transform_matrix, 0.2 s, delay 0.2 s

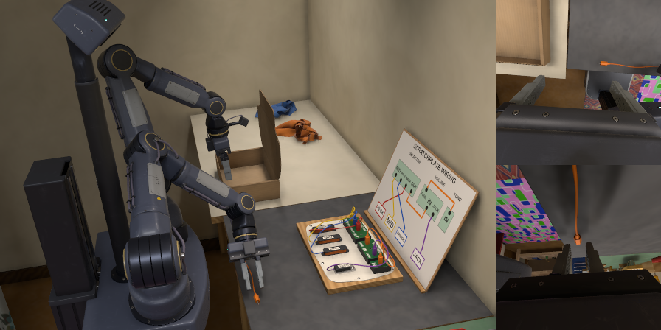R 299 -43 36, 1 -71 -71, 100 2 0, 24. L 288 360 199, 9 0 -100, 0 -100 0, 110. Base. Camera 160 -1200 975, 11 89 -44, 98 -17 -8
right matrix: -0.017 1.000 0.010 0.299 0.706 0.019 -0.708 -0.043 -0.708 -0.005 -0.706 0.036; gripper: 0.024
left matrix: 0.996 0.002 0.086 0.288 0.002 -1.000 -0.004 0.360 0.086 0.004 -0.996 0.199; gripper: 0.110
base: 0.000 0.000 0.000

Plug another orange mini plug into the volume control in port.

right matrix: -0.017 1.000 0.012 0.299 0.706 0.020 -0.708 -0.057 -0.708 -0.004 -0.706 0.016
